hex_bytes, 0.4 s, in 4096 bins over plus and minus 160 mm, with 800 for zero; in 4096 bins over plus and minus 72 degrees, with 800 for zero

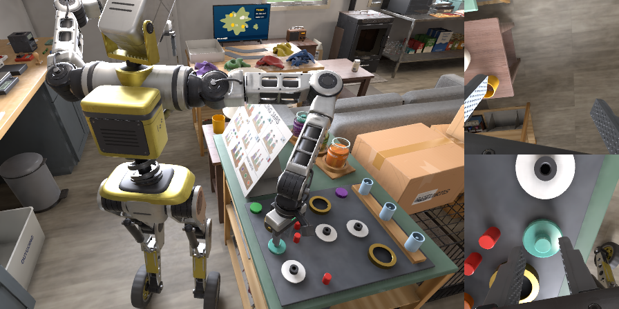R 149 674 469, 1 100 0, -78 0 -63, 37. L -302 374 1177, 0 100 0, -99 0 11, 110. Base. Camera 1530, 0 62 78, 100 -1 0

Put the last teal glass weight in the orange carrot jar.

7B17F98F2800800800AAB800800800800800800000800800800
